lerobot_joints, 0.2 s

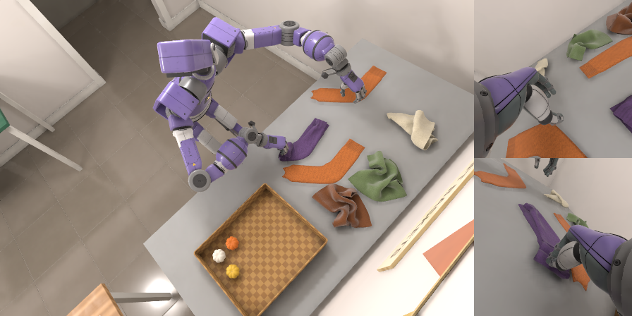R joints 82 46 -78 127 22 -65 58, 465 -45 32, 15 7 -99, 87 46 17, 0, tips 12 45 124, 21 46 124, 1 50 126, -13 47 121. L joints 99 49 -59 81 62 -66 19, 656 278 135, 0 1 -100, -99 16 0, 47, tips 15 -16 124, 21 -78 125, 4 -78 125, -13 -78 122. Torso joints 386. Base. Camera 812 -579 1311, -36 28 -89, 85 49 -19
{"right_j1.pos": 81.8, "right_j2.pos": 45.8, "right_j3.pos": -77.6, "right_j4.pos": 127.4, "right_j5.pos": 21.8, "right_j6.pos": -64.9, "right_j7.pos": 57.9, "right_grip.pos": 0, "right_thumb_x.pos": 12.2, "right_thumb_y.pos": 44.7, "right_thumb_z.pos": 123.6, "right_index_x.pos": 21.2, "right_index_y.pos": 45.6, "right_index_z.pos": 124.0, "right_middle_x.pos": 1.5, "right_middle_y.pos": 49.9, "right_middle_z.pos": 125.7, "right_ring_x.pos": -12.9, "right_ring_y.pos": 47.1, "right_ring_z.pos": 121.1, "left_j1.pos": 98.6, "left_j2.pos": 48.8, "left_j3.pos": -59.5, "left_j4.pos": 80.9, "left_j5.pos": 62.0, "left_j6.pos": -66.3, "left_j7.pos": 18.9, "left_grip.pos": 49, "left_thumb_x.pos": 15.2, "left_thumb_y.pos": -15.6, "left_thumb_z.pos": 124.4, "left_index_x.pos": 21.3, "left_index_y.pos": -77.5, "left_index_z.pos": 125.3, "left_middle_x.pos": 4.4, "left_middle_y.pos": -77.7, "left_middle_z.pos": 125.3, "left_ring_x.pos": -12.6, "left_ring_y.pos": -78.5, "left_ring_z.pos": 121.8, "t1.pos": 385.8, "forward.pos": 0.0, "left.pos": 0.0, "turn_left.pos": 0.0}

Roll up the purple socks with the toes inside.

{"right_j1.pos": 88.7, "right_j2.pos": 41.7, "right_j3.pos": -77.5, "right_j4.pos": 122.3, "right_j5.pos": 37.0, "right_j6.pos": -70.0, "right_j7.pos": 51.9, "right_grip.pos": 0, "right_thumb_x.pos": 18.5, "right_thumb_y.pos": 71.6, "right_thumb_z.pos": 109.8, "right_index_x.pos": 18.8, "right_index_y.pos": 31.1, "right_index_z.pos": 116.9, "right_middle_x.pos": 4.8, "right_middle_y.pos": 39.8, "right_middle_z.pos": 120.6, "right_ring_x.pos": -12.9, "right_ring_y.pos": 47.0, "right_ring_z.pos": 121.1, "left_j1.pos": 98.5, "left_j2.pos": 48.8, "left_j3.pos": -59.5, "left_j4.pos": 80.8, "left_j5.pos": 62.0, "left_j6.pos": -66.2, "left_j7.pos": 18.8, "left_grip.pos": 49, "left_thumb_x.pos": 15.1, "left_thumb_y.pos": -15.6, "left_thumb_z.pos": 123.8, "left_index_x.pos": 21.4, "left_index_y.pos": -78.2, "left_index_z.pos": 125.4, "left_middle_x.pos": 4.4, "left_middle_y.pos": -77.9, "left_middle_z.pos": 125.3, "left_ring_x.pos": -12.2, "left_ring_y.pos": -78.6, "left_ring_z.pos": 122.1, "t1.pos": 386.1, "forward.pos": -0.1, "left.pos": -0.1, "turn_left.pos": 0.0}
